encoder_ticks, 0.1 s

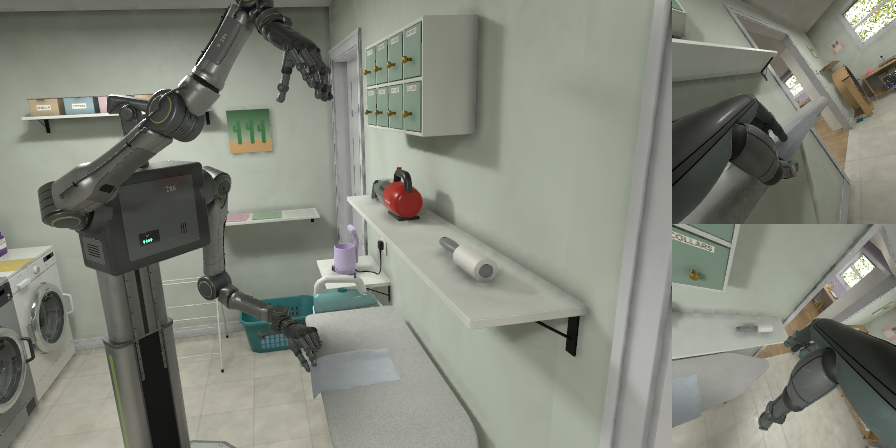R joints 122 7 33 13 -114 27, 708 42 1733, 0 0 -100, 100 0 0, 114, tips 18 -13 147, 25 124 148, 5 125 149, -15 125 145, -33 123 122. L joints -16 3 97 92 -22 -92, 518 222 877, 67 -22 -71, -67 22 -70, 21, tips 18 -28 148, 18 -82 149, 7 -51 88, -12 -48 79, -25 -47 71. Torso joints 932. Camera 1395 -790 1710, -57 78 -26, 81 58 -5
3438,2127,2424,2201,751,2350,114,18,-13,147,25,124,148,5,125,149,-15,125,145,-33,123,122,1868,2080,3152,3092,1792,1003,21,18,-28,148,18,-82,149,7,-51,88,-12,-48,79,-25,-47,71,932

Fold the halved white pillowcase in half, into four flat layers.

3438,2126,2424,2201,751,2350,114,18,-13,147,25,124,148,5,125,149,-15,125,145,-33,123,122,1870,2079,3154,3080,1793,1016,15,18,-32,148,18,-77,149,7,-52,88,-12,-48,79,-25,-47,71,932
